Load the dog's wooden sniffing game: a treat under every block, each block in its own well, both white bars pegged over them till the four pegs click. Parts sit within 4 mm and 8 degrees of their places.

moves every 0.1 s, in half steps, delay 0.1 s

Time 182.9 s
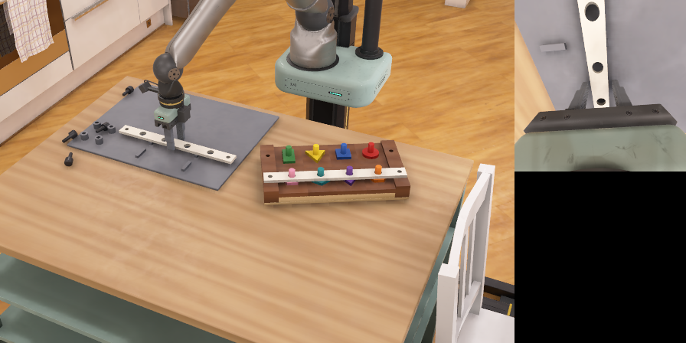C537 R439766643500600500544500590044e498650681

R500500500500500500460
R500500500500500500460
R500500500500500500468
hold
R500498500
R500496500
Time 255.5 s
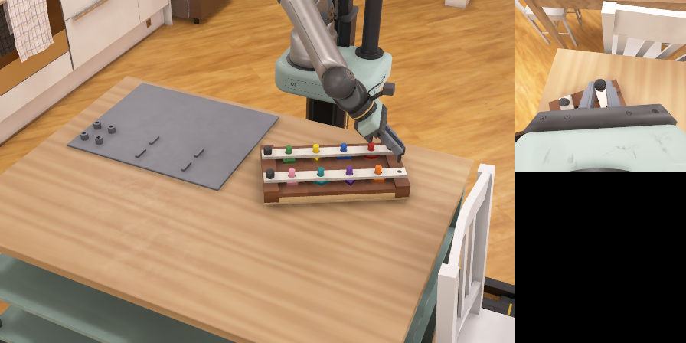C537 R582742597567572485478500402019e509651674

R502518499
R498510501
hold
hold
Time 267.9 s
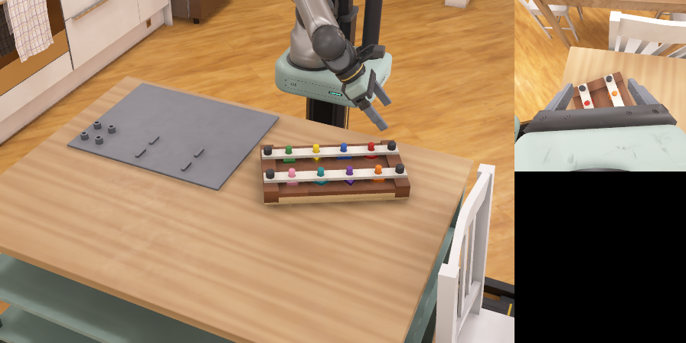C537 R572720607561578486477501403110e510637691

R441474557504498520500
R435492565506498522500
R430506566507500523500
R438512557506500522500
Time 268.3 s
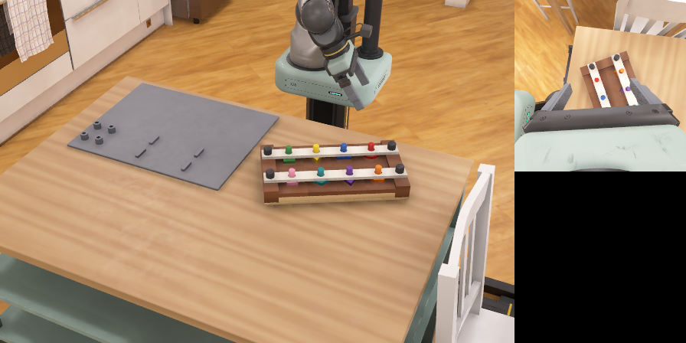C537 R558715620549587489477500403110e516627706

R450512546505500517500
R465510530504500510500
R480506520502500506500
R491504508
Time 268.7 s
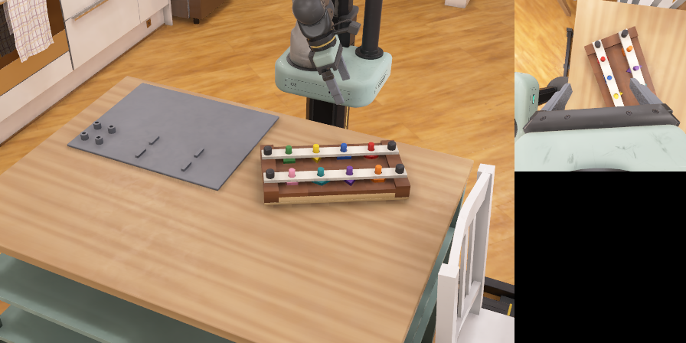C537 R549717629539592491477501403110e521623714

hold
R500500500
hold
hold
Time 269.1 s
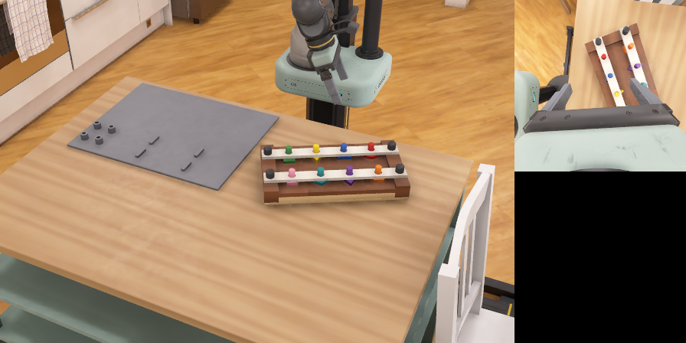C537 R548718630538592492477501403110e521623715

hold
hold
hold
hold
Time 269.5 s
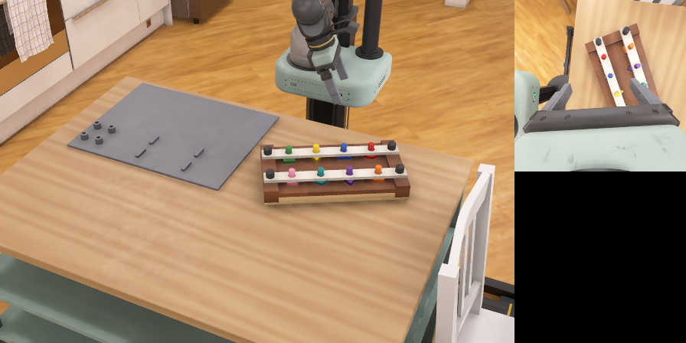C537 R548718630538592492477501403110e521623715

done
